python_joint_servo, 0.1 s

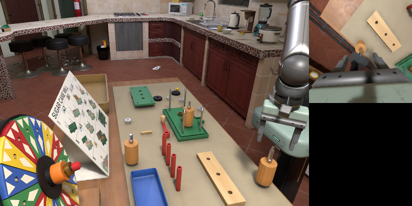R joints -29 18 20 105 -7 59 2, 370 338 187, 0 0 -100, 77 -64 0, 76. Torso joints 506. Base. Camera 848 803 592, -20 -87 -45, -98 22 1
arm.servo_j([-0.502, 0.313, 0.357, 1.830, -0.129, 1.025, 0.038])
arm.gripper.move(0.076)
torso.move(0.506)
base.move(0.000, 0.000, 0.000)

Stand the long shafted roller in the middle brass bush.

arm.servo_j([-0.510, 0.354, 0.348, 1.869, -0.149, 0.949, 0.053])
